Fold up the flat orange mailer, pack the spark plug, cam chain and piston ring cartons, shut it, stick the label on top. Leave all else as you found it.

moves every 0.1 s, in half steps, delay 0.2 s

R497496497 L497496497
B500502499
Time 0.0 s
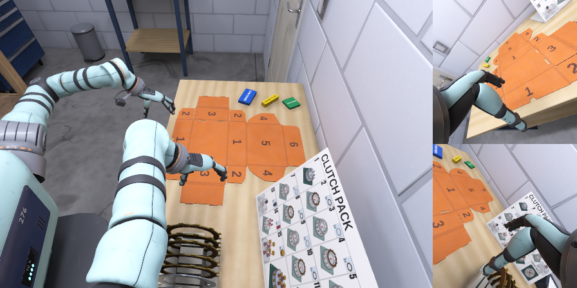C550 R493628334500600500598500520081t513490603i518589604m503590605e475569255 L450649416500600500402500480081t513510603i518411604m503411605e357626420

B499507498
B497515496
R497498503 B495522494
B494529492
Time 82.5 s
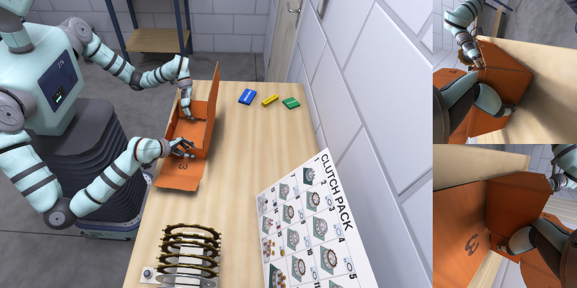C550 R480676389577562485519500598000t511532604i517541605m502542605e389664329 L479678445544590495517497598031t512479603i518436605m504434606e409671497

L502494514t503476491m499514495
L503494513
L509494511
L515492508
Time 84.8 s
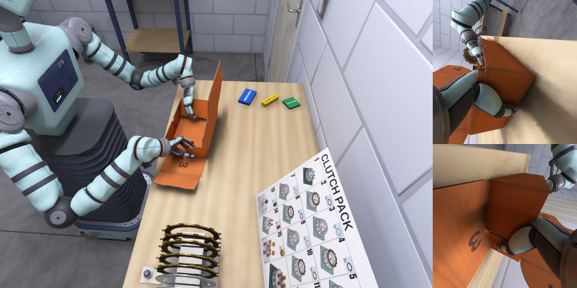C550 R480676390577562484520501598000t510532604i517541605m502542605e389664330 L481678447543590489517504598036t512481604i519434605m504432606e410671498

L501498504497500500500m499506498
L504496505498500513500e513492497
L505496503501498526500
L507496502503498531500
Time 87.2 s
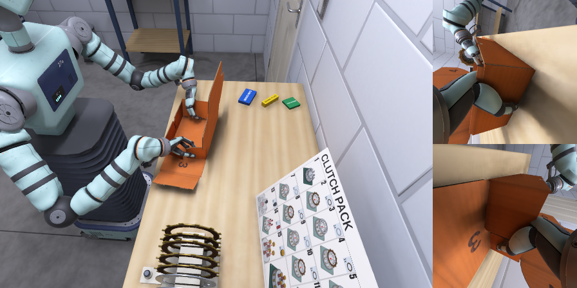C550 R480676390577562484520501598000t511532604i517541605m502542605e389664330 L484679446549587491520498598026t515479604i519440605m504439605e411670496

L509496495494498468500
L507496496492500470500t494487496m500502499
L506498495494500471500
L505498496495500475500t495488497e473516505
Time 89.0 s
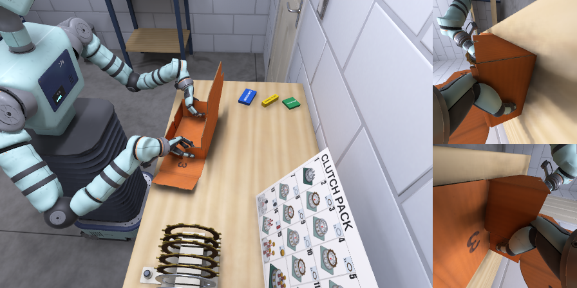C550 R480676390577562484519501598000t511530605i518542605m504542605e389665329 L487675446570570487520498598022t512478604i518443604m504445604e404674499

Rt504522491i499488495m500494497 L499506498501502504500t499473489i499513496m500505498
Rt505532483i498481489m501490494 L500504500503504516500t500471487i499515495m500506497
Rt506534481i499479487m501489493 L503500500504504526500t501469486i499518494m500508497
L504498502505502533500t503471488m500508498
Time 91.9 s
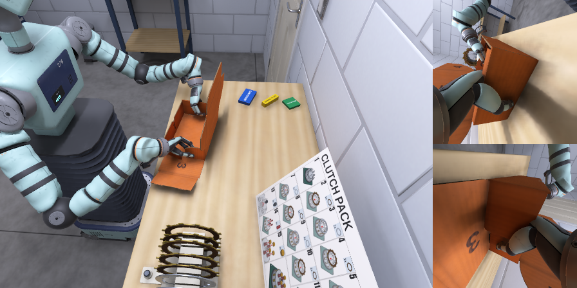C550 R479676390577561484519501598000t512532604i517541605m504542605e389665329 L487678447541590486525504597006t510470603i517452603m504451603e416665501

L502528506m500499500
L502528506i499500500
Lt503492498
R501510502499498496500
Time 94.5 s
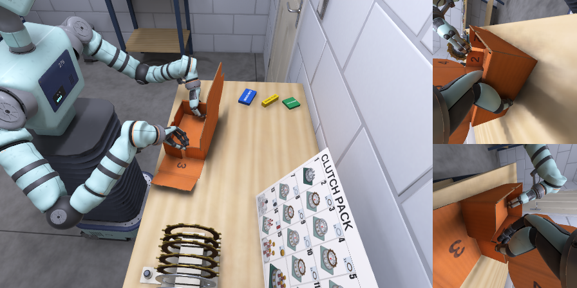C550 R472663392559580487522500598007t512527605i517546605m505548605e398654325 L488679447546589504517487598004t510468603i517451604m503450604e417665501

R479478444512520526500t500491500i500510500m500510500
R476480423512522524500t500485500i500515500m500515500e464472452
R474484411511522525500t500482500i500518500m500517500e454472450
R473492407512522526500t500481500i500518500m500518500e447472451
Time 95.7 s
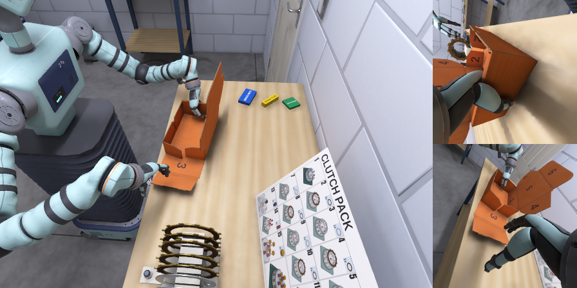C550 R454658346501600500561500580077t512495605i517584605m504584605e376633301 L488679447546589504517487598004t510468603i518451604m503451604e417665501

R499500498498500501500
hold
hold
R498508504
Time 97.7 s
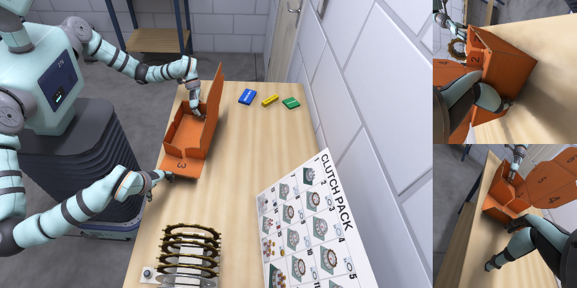C550 R456672354502600499559500581077t512495605i517584605m503584606e378644306 L488679447546589504517487598004t510468603i518451604m503451604e416665501

R517450551495478488500e551492520
R520452557498476486500e551500525
R520462567501476483500t500499500m500501500e547508533
R524478574506474482500t500502500i501502499m500498500e544522542
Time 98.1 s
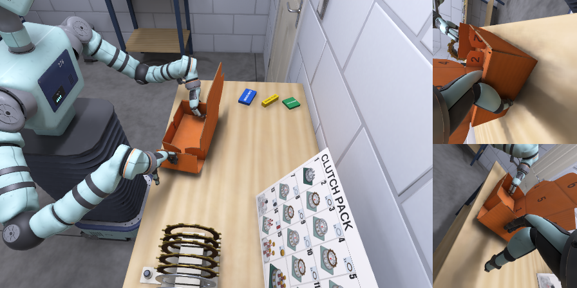C550 R460664365512599496546498589076t512495605i517582606m504585605e387643310 L488679447546589504517487598004t510468603i518451604m503451604e417665501

R526494580511474482500t501510502i501496501m500495501
R527510577515476484500t501520502i500490501m500492500
R523520570520480486500t501531500i500482501m500489500
R516524552521486490500t501522499i500487500m500492500
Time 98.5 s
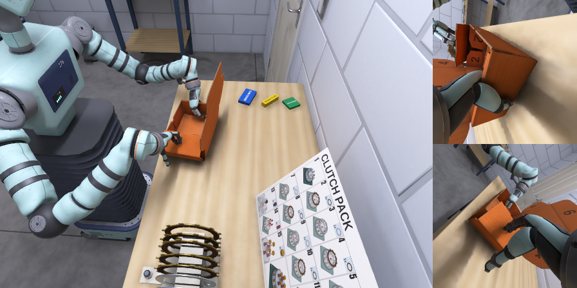C550 R466659381525597504527489596073t512496605i517580606m504584605e397647318 L488679447546589504517487598004t510468603i518451604m503451604e417665501

R510524533518492493500t501521496i500486499m500491500
R506520519512496495500t501511495i500489497m500491499
R503514513506500498500t499494499i501496498m500488500
R502514514t500490498i501502498m500495500
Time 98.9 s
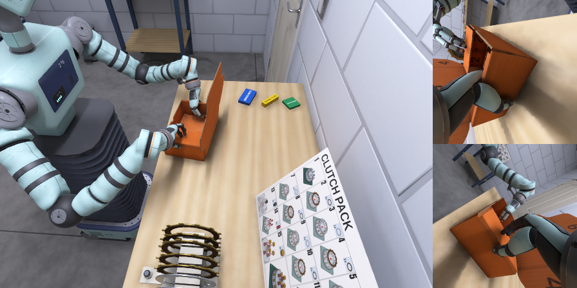C550 R470663394531593521515474595033t514523606i517564607m504573605e398655327 L488679447546589504517487598004t510468603i518451604m503451604e417665501

R503516516497502503500t500489499i501506499m500500501
R502514511493502501500t501489499i501509500m500505500
R500512506489504499500t501495499m500503500
R498514504486504499500t501495500i500506500m500503500
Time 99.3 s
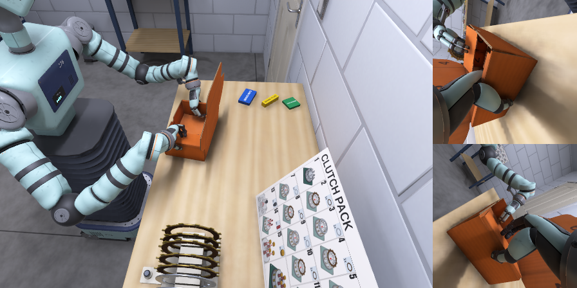C550 R470665396532592522514472595040t512512604i518563605m504565605e398657329 L488679447546589503517487598004t510468603i518451604m503451604e417665501

R498516501484504500500t500500501i500503500m500499500
R497518500482506500500t500503501i500499501m500499500
R495520497482506500500t500510500i500493500m500497499e502500506
R495518494483506499500
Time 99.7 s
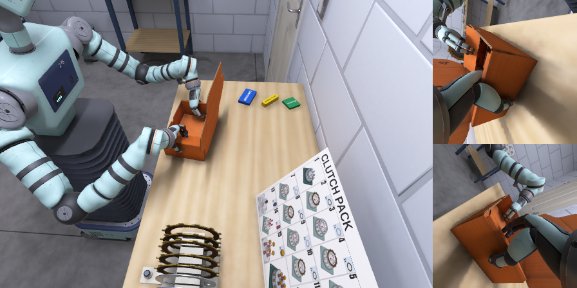C550 R471668397533594513517481597052t513505604i518571605m504568605e400657330 L488679447546589504517487598004t510468603i518451604m503451604e417665501

R495516494483506496500t500507500m500498500 Lt503483493
R495514494485504495500t500505500i500496500m500497500
R496512493485504495500t500505500i500496500m500497500
R495514491488504495500i500495500m500496500
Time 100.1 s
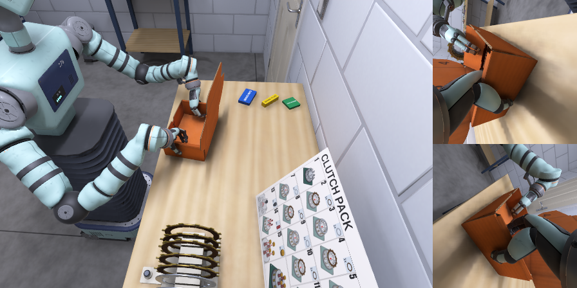C550 R470672395535594499521494598039t513514604i518566605m504566604e399657330 L488679447546589504517487598004t510468603i518451604m503451604e416665501

R495514491493502492500t500504500i500495500m500497500
R495512491497500490500m500497500
R497510490497500490500
R502508490t500503500i500495500
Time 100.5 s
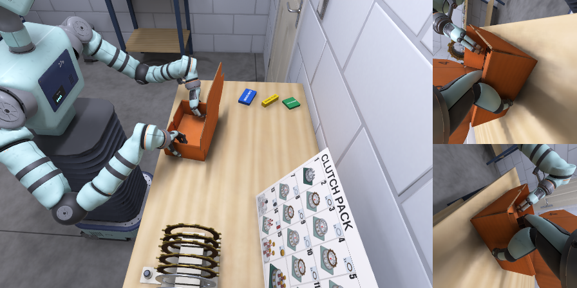C550 R469675394539592490523500597031t513519604i518564605m504562605e398658329 L488679447546589504517487598004t510468603i518451604m503451604e417665501

R509504489499500498500t500503499i500494500m500497500
R513500491t500504499
Rt500504499i500493499
Rt500507498i500490498m500493499
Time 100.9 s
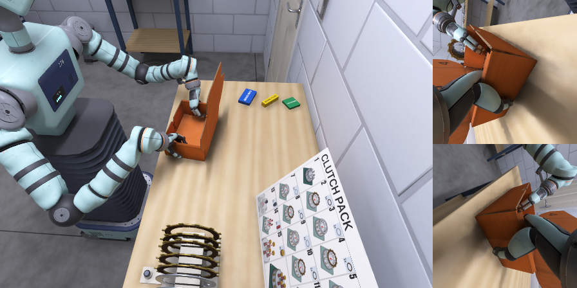C550 R469676392543589489523500597028t513522604i518563605m504562605e396659329 L487679447546589504517487598004t510468603i518451604m503451604e417665500

R500500497t500507498i500489498
Rt501507498i499489498m500493499
Rt501506499i499489498m500493499
Rt501506498i499489497m500493498
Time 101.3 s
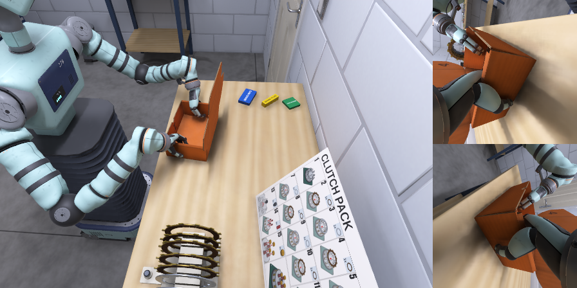C550 R470676392543589489523500597019t513528602i518560605m504559605e396659329 L487679447546589504516487598004t510468603i518451604m503451604e416665500

Rt501507498i500488497
R500502497t501508498m500493498
R500506497t501508497i500488497m500493498
R500508497t501511496i499486496m500491497
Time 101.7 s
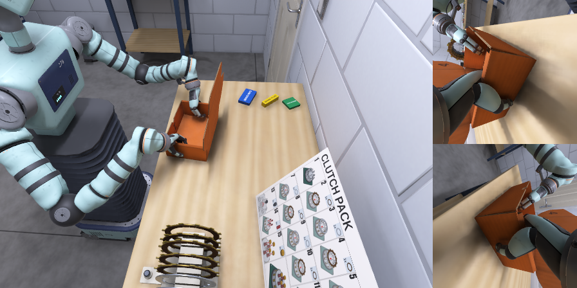C550 R470677392543589489523501597015t513530602i518558605m504558605e396659329 L487679447546589504516487598004t510468603i518451604m503451604e416665500

R500508497t502512495i499486496
R502508499t502513496i499487496m500492498
Rt503514495i500487496m500492498
Rt503515495i500487496 Li499511495
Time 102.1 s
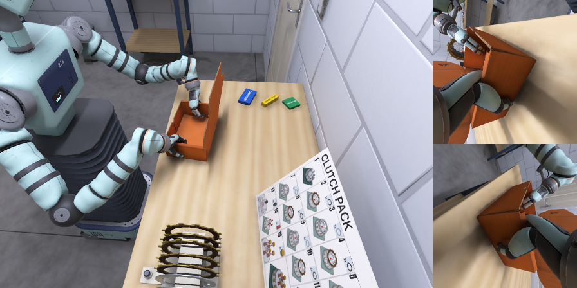C550 R470678391544589489523501597010t512532601i517554604m503554604e395659329 L487679447546589504516487598004t510468603i517451604m503451604e416665500

Rt504517494i500486496m500492498
Rt504518492i499486495m501492497
Rt504519491i499485494m501491497
Rt504520491i499484494m501491497
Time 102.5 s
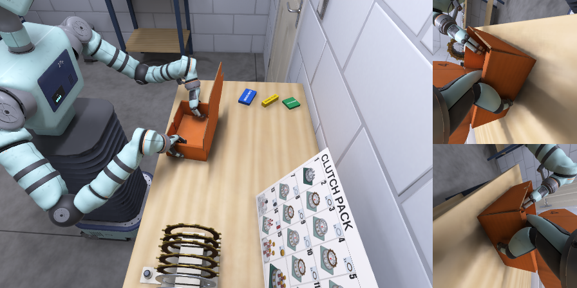C550 R470678391544589489523501597007t512532602i518552604m503552604e395659329 L487679447546589504516487598004t510468603i517451603m503451604e416665500

Rt504521490m500490497
hold
Rt505523488i499484493m500491496
hold
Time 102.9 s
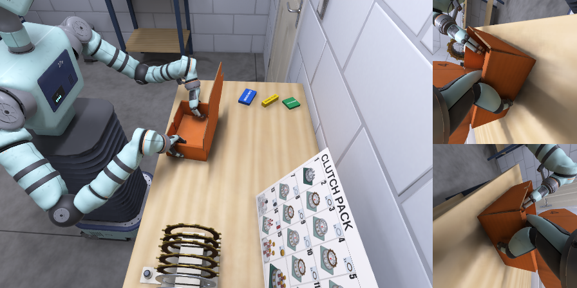C550 R470678391544589489523501597005t512533602i518550604m504551605e396659329 L487679447546589504517487598004t510468603i516451603m503451604e417665500

hold
hold
R501510502504498499500t505519491i499486494
R500516500507496499500t504514494i499490496m500494497
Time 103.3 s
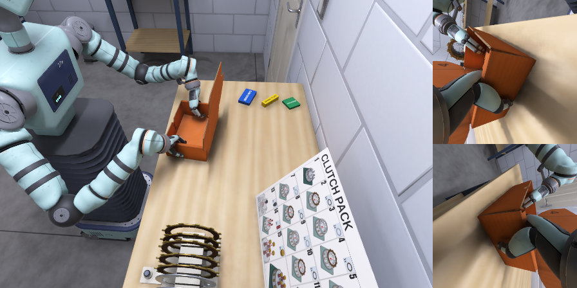C550 R470678391544589489523501597004t512534601i518549604m503550605e395659329 L487679447546589504517487598004t510468603i516451603m503451604e417665500

R502520499507496499500t504511496i500492497m500496498
R502524499507496499500t502509497
R502526499506496498500t502508498i500494498m501497499
R502528496t502507498i500496498
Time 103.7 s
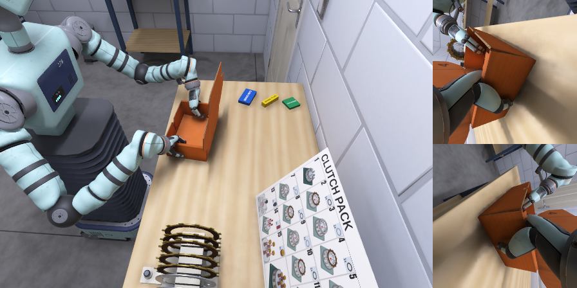C550 R470678391544589492522497597004t512532602i517549604m503550604e394660329 L487679447546589504517487598004t510468603i516451603m503451604e416665500

R502528496t503507498i500497499m500499500
R502528496t503507498i500498499
hold
R503526495t503507499
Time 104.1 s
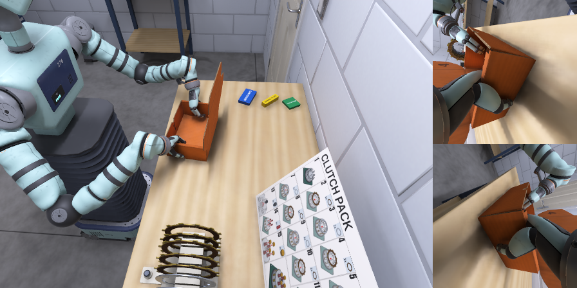C550 R470679392543590494522496597005t511530603i518547603m504548604e394660329 L487679447546589504517487598004t510468603i516451603m503451604e417665500

hold
Rt503506498i500499500
hold
hold
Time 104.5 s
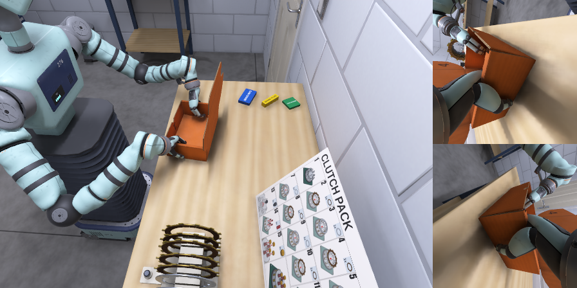C550 R470679392543590494522496597006t511529603i517547603m503549604e394660329 L487679447546589504516487598004t510468603i516451603m503451604e417665500

R500512497t502508498i500497499m500498500 L501504504
R499504498t502506499i500498500m500499500 L500502506t502488495i501509497m500505498
R499502498t501502500i500499500 Lt501496499i500503499m500502499
Rt500499500i500501500m500501500 Lt500501500i500499500m500499500
Rt500498500i500501500m500502500 Lt500501500i499499500m500499500
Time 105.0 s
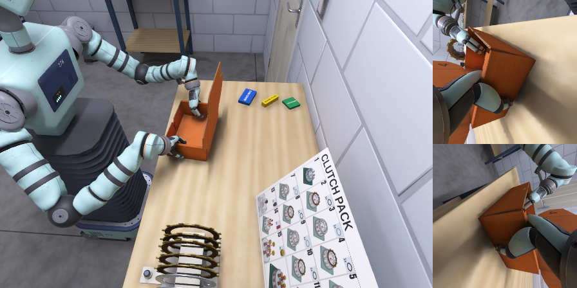C550 R470679392543590494522496598006t511529603i518548604m503548604e394660329 L487679447546589504517487598005t510468603i517451603m503451604e416665501

Rt500498500i500502500m500503500 Lt500502500i500499500m500498500
Rt500498500i500503500m500503500 Lt500503500i500499500m500498500
Rt500495500i500506500m500507500 Lt501508500i500494500m500494500
Ri500507501 L500500503t502511501i501491501m501493501
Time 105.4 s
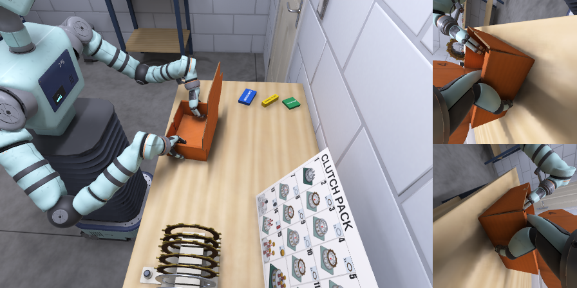C550 R470679392544590495521496598011t511527604i518549604m503551604e394660328 L487679448546589505516486598009t510470603i516448604m503448604e416665501

Rt501495501i500506501m500506501 Lt502508501i501490501
Ri500504501 Lt502505501i501491501m500498501
R499500498503498500500 L498496501498500501500i502491502
R494476500502498509500t501499500i500502500e514488498 L494470502498500510500
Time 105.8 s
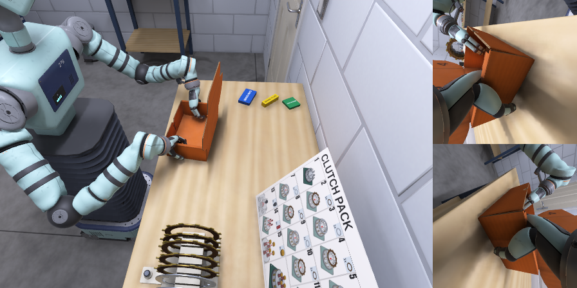C550 R470679392544590495521495598023t511522604i518556605m503557605e394660328 L487679448546589505516486598025t511479604i517442604m504441605e416665501

R490448501502498517500 L491440502497500518500i502493501
R489430502504498523500 L489426502497498524500i500502500
R490426501504500526500 L490428503497498527500i499506499
R493436495502500527500 L497440508498498528500i499508499
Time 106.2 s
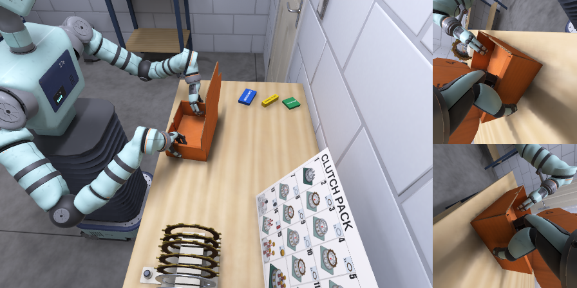C550 R469672392535593496521496598026t512520604i518558605m503558605e397657327 L486671448537593504517489598030t512480604i519433606m503442605e420661502

R497452490502498527500 L502454514498498528500e534452503
R498474486503498519500 L502474517497498521500
R497494484501500510500 L502494517498498510500
R494510490 L499510511500500503500
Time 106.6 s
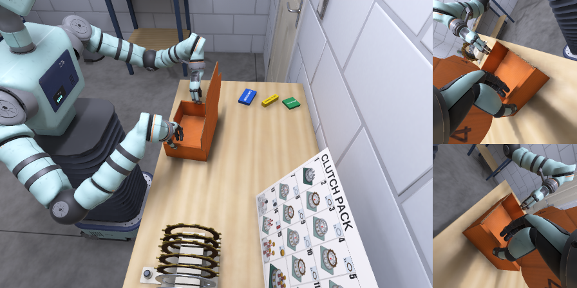C550 R467660391517599498520498598026t513520604i518559605m503558605e406644324 L485660450518598503517494598027t512481604i518441605m503442605e429649504

R495520497 L497520505
R497522500 L497522500
R500518500 L500526503501500502500i501499501
R500516500500500503500 Li501497502
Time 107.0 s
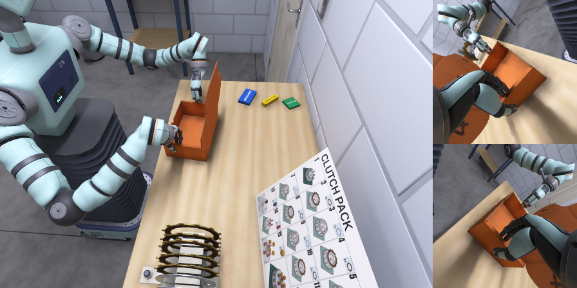C550 R466663389514599498521499598026t513520604i518559605m503559605e405643323 L485661452515599502517496598026t512481604i517443604m503442605e429649505

R502510499m501500501 L501522504m500499500
R502488499i500498500 L500504506i502496503
R498464501i500497500e510482499 L497482505i502495503m501499500
R492444509i500496500e516474500 L487458498i502495502
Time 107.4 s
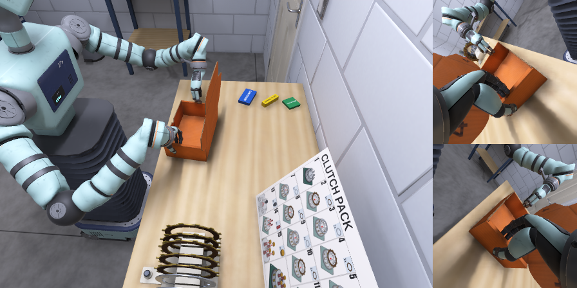C550 R466664389513599499521498598028t513520604i518561605m503561606e405644324 L485661451514599501517497599025t512480604i517444604m503442605e429649505

R483438514i500499500 L479442491i501499500
R485460510 L482460494i500501499
R493484504i500501500 L492484499i499502499
hold
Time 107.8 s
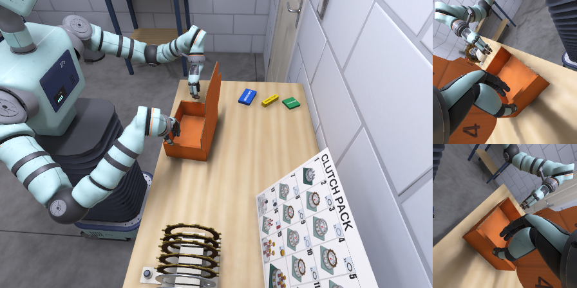C550 R465653391513599498521499598026t513520604i518558605m504559605e408639323 L483653451514599503517495598028t512480604i519439606m504441605e431645507

hold
hold
hold
R494496500 L494496502
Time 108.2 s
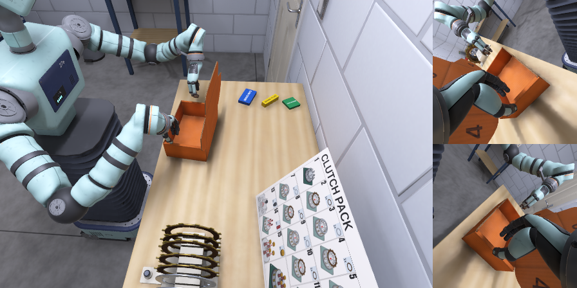C550 R465653391513599498521499598026t513520604i518559605m504559605e408638323 L483653451514599503517495598027t512480604i518441605m504441605e431644508

L494494502
hold
hold
R497498500
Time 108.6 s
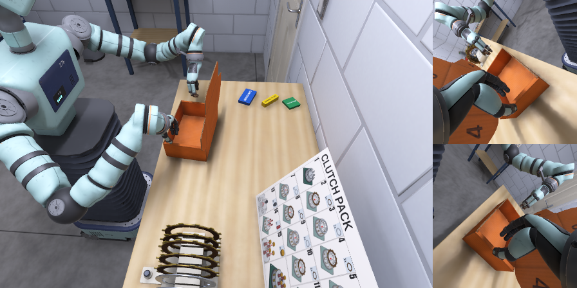C550 R464652391513599498521499598026t513520604i518559605m504559605e408638322 L482652451514599503517495598027t512480604i518441605m504441605e431644508

R497498500
R495490494503508497500 L497494503500492500500t500506500i500494500m499494500
R491476484507522496500 L499488508498478501500t500509500i500492500m499491500
R484464466512530495500 L501484520497468503500e492508512
R476458447515534495500 L503486534497466503500m500496500
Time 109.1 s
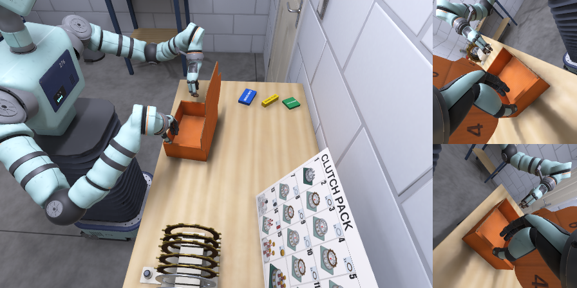C550 R464651390514599499525497597026t513520604i518559605m504559605e407638322 L482652451514599503512495599032t512483604i518438606m504438605e431644508

R471456433515534495500 L505492549497466503500
R470456425515534495500e430488449 L507494557497466503500
R469456424513534497500e428488453 L508498562497466503500
R467456425512534495500 L510498560497464503500
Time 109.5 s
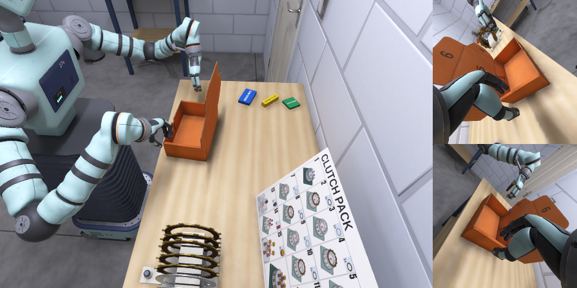C550 R459642377519598506549486586026t513520604i518559605m504559605e396636311 L483650460511599504487498599044t512489604i518433605m503432605e429645514

R469456427512534495500 L511496562498466504500
R469456424515534495500 L512496561498466504500
R469456424515534495500e425490477 L518496558497466503500e486502517
R469456424513534497500e432496485 L524498556498466501500e492502509
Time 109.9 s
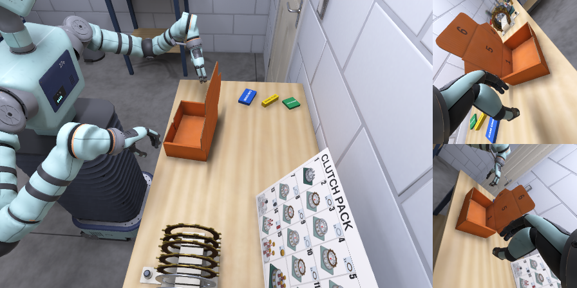C550 R453633361525596510568475569026t513520604i518559605m504559605e379631301 L486650473507600504461499592044t512489604i518433605m503432605e424645522

R469456424513534497500e437498491 L531498552498466501500e498496507
R469456424512534495500e442504494 L537498550497466503500e504492502
R472458427510528497500 L542498543497464503500
R474464436506518498500 L547502539500464503500
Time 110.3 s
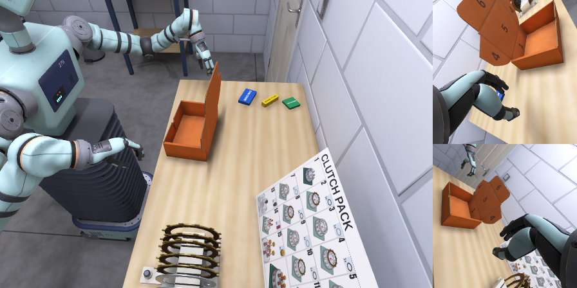C550 R446623344531594513582466546026t513520604i518559605m504559605e363630297 L492650485504600503439500579044t512489604i518433605m503432605e422645526

R481474453503508500500 L541512533500466503500
R490486477 L531526524498466501500
R496494495500502500500 L519534513497474500500
L507534508500488500500
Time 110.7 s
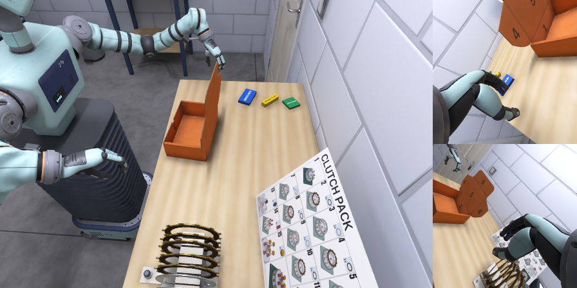C550 R442617332534593514586463535026t513520604i518559605m504559605e354630297 L502652493500600502420499560044t512489604i518433605m503432605e424643525

L500524503
L497510500
hold
hold
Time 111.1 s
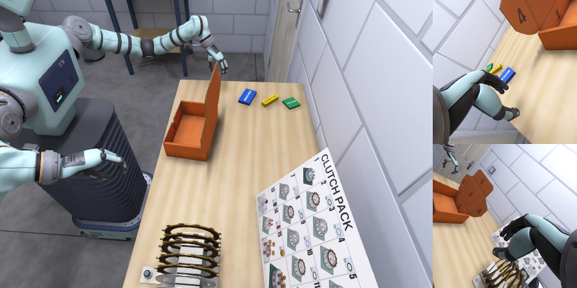C550 R442617332534593514586463535026t513520604i518559605m504559605e354630297 L504659494499600501415499553044t512489604i518433605m503432605e422646524

hold
B502502497
B508509489
B517519478
B526529467
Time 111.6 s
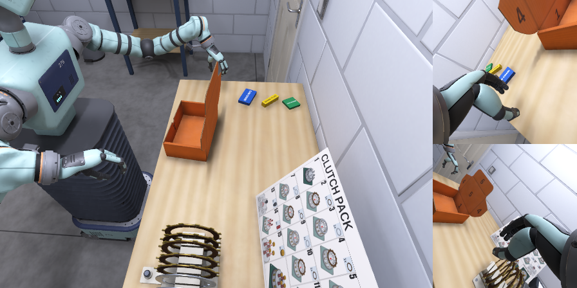C550 R441617332534593514586463534026t513520604i518559605m504559605e354630297 L504659493500600502415499553044t512489604i518433605m503432605e423647524

B534536459
B539541452
B542544448
B542544447
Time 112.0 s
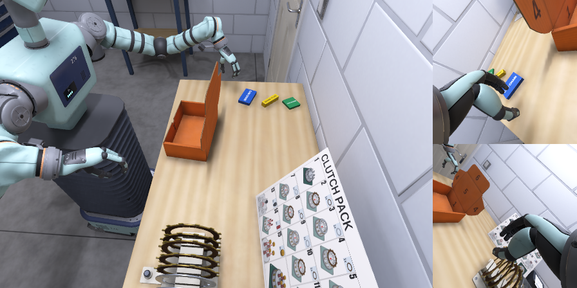C550 R443617334535593510589463526026t513520604i518559605m504559605e353630307 L520658489500600502421499561044t512489604i518433605m503432605e443646527

R495498497 B541542450
B537538454
B530533462
B523525471
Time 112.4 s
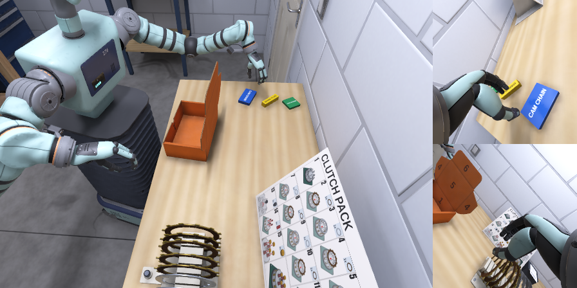C550 R448617337536593505592463512026t513520604i518559605m504559605e354630324 L548659477500600502431499573044t512489604i518433605m503432605e477646527

B514516482
B506506493
hold
hold
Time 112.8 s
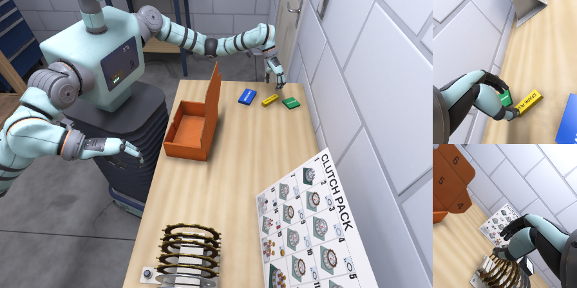C550 R451617338536593501593464503026t513520604i518559605m504559605e355630334 L564660469500600501438499579044t512489604i518433605m503432605e497647525

hold
hold
hold
hold
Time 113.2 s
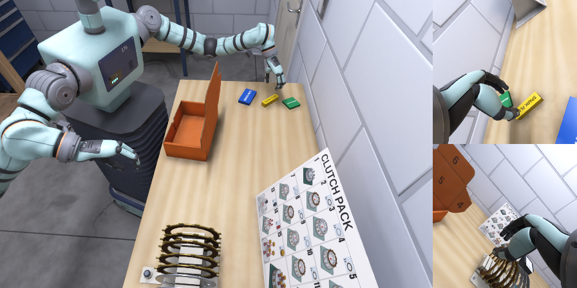C550 R449617337537593501593463503026t513520604i518559605m504559605e355630334 L563658468500600502438499579044t512489604i518433605m503432605e497647525

hold
hold
hold
L498526501
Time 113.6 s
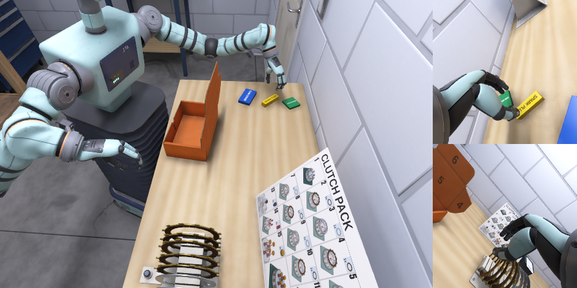C550 R450617337537593501593463503026t513520604i518559605m504559605e356630334 L564659468500600502438499579044t512489604i518433605m503432605e497647525

L500556500497500500500
L499572498
L497576500497502500500
L497562500
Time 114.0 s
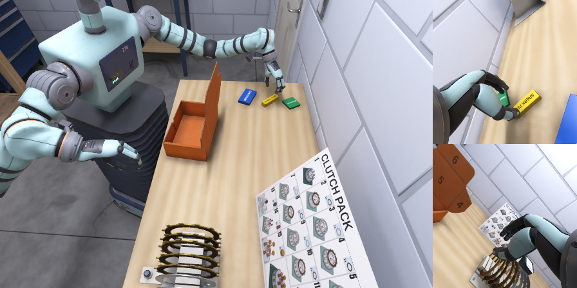C550 R450617337537593501593463503026t513520604i518559605m504559605e356630334 L564665468500600501438499579044t512489604i518433605m503432605e495650525

L498542501
L497520503
hold
L498498501
